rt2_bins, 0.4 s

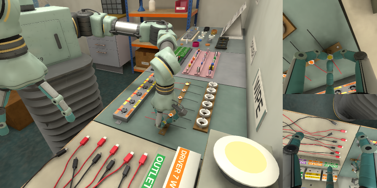R 433 -133 224, 0 0 -100, 0 100 0, 142, tips 0 -82 147, 71 41 147, -71 41 147. L 550 200 26, 0 1 -100, 30 -95 -1, 17, tips 0 18 133, 13 -8 133, -14 -8 133. Base. Camera 837 -156 470, -62 55 -56, 69 72 -6

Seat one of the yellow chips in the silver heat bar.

0 128 128 128 128 128 128 0 128 128 128 128 128 128 128 128 128 67 130 131 138 132 130 252 128 128 128 128 128 128 128 128 128 128 128 128
